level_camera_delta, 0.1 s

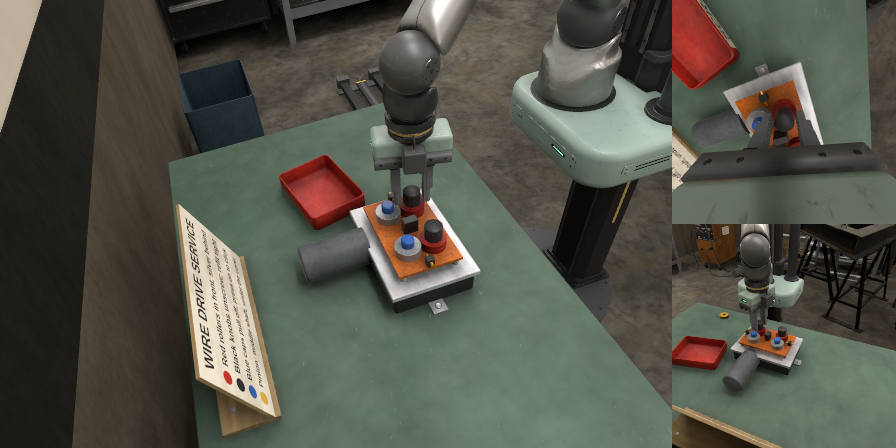R 56 542 582, 0 100 0, 100 0 4, 34. Camera 648, -8 71 70, 99 12 0

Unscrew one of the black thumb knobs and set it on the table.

R500500501500514500470
